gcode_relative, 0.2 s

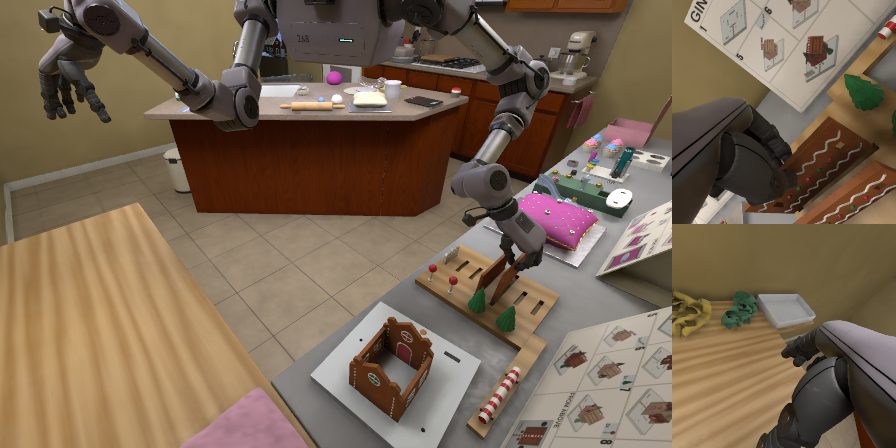R 550 -274 458, 9 2 -100, 23 -97 0, 96, tips 15 -12 123, 26 105 124, 5 106 125, -16 106 122, -40 102 103. L 143 551 108, -26 9 -96, -34 -94 0, 1, tips 15 -40 123, 21 -55 125, 5 -55 125, -12 -41 58, -27 -39 53. Base. Camera 855 456 630, -71 -40 -57, -48 88 -1

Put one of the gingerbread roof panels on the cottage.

T2 G91 G1 X4.2 Y1.3 Z9.9 A0.1 B1.1 C1.0 S0.0
T2 M100 (ring) -0.1 -0.8 -1.6
T2 M100 (little) -0.2 -0.7 -1.6
